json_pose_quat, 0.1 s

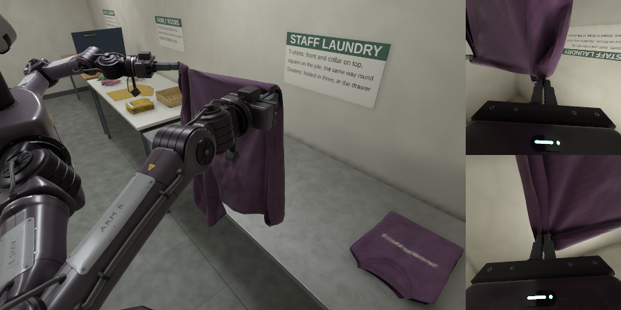R 536 -364 1476, 97 25 -4, -25 97 1, 4. L 535 67 1476, 82 -58 -5, 58 82 0, 4. Base. Camera 104 -755 1693, 53 66 -54, 77 -64 -4
{"right": {"position": [0.536, -0.364, 1.476], "rotation": [0.686, -0.090, 0.716, 0.092], "gripper": 0.004}, "left": {"position": [0.535, 0.067, 1.476], "rotation": [0.657, 0.221, 0.691, -0.207], "gripper": 0.004}, "base": [0.000, 0.000, 0.000]}

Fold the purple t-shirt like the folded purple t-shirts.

{"right": {"position": [0.545, -0.366, 1.427], "rotation": [0.663, -0.096, 0.738, 0.085], "gripper": 0.000}, "left": {"position": [0.545, 0.069, 1.426], "rotation": [0.634, 0.227, 0.712, -0.200], "gripper": 0.000}}
